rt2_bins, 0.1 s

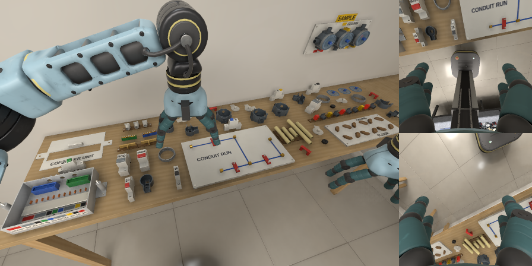R 311 -432 1080, 0 -4 -100, 36 93 -4, 112, tips 19 -66 131, 19 66 131, -19 66 131, -19 -66 131. L 411 0 1188, 0 0 -100, 0 -100 0, 112, tips 19 66 131, 19 -66 131, -19 -66 131, -19 66 131. Base. Head -4 46. Camera 133 -8 1482, 70 -5 -72, -7 -100 0

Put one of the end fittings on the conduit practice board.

0 127 127 126 130 128 126 0 128 128 128 128 128 128 128 128 128 128 128 128 128 128 128 128 128 128 0 128 128 128 128 128 128 128 128 128 128 128 128 128 128 128 128 128
